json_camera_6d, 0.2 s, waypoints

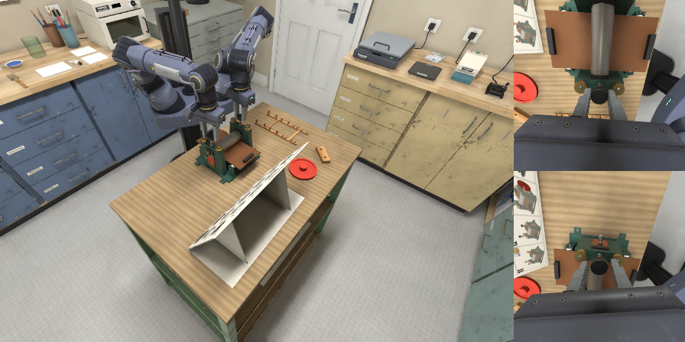R -169 -131 914, -4 67 74, -89 -36 28, 39. L -66 -222 1001, -4 67 74, -75 -51 42, 28. Base. Camera 777, 4 -67 -74
{"right": {"position": [-0.169, -0.131, 0.914], "rotation": [-0.450, 0.651, -0.611, -0.892, -0.359, 0.275], "gripper": 0.039}, "left": {"position": [-0.066, -0.222, 1.001], "rotation": [-0.659, 0.537, -0.526, -0.751, -0.511, 0.419], "gripper": 0.028}, "base": [0.000, 0.000, 0.000]}

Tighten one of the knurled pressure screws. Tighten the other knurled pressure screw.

{"right": {"position": [-0.169, -0.131, 0.914], "rotation": [-0.454, 0.650, -0.610, -0.890, -0.362, 0.278], "gripper": 0.041}, "left": {"position": [-0.066, -0.222, 1.001], "rotation": [-0.668, 0.531, -0.522, -0.743, -0.518, 0.423], "gripper": 0.039}, "base": [0.000, 0.000, 0.000]}
